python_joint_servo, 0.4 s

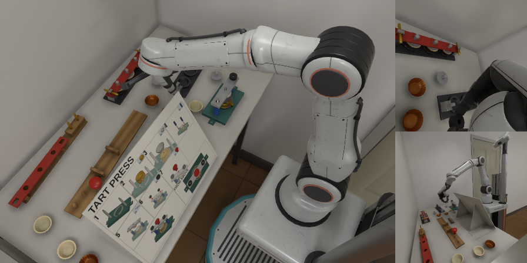R joints -6 11 108 -61 61 45, 605 -67 165, -21 -21 -95, 81 -59 -5, 11, tips 21 43 176, 22 87 178, 9 64 89, -15 61 79, -31 60 72. Torso joints 510. Base. Camera 152 467 973, 29 -45 -84, -83 -56 2
arm.servo_j([-0.102, 0.184, 1.890, -1.061, 1.069, 0.780])
arm.gripper.move(0.011)
arm.move_thumb(0.021, 0.043, 0.176)
arm.move_index(0.022, 0.087, 0.178)
arm.move_middle(0.009, 0.064, 0.089)
arm.move_ring(-0.015, 0.061, 0.079)
arm.move_little(-0.031, 0.060, 0.072)
torso.move(0.510)
base.move(0.000, 0.000, 0.000)

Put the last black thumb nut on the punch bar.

arm.servo_j([0.001, 0.020, 2.076, -0.922, 0.748, 0.536])
arm.gripper.move(0.000)
arm.move_thumb(0.022, 0.059, 0.173)
arm.move_index(0.024, 0.072, 0.173)
arm.move_ring(-0.015, 0.062, 0.079)
arm.move_little(-0.030, 0.060, 0.072)
